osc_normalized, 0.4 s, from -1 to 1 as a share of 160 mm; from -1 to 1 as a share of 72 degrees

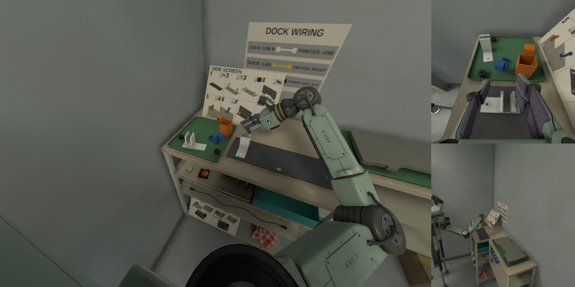R 742 117 975, -1 74 -67, 100 2 0, 51. Base. Head 23 42. Camera 232 33 1345, 68 29 -67, 39 -92 0

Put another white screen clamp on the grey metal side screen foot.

[-0.205, 0.561, 0.032, -0.056, -0.004, 0.052, -0.14, 0.000, 0.000, 0.000, 0.000, 0.000]
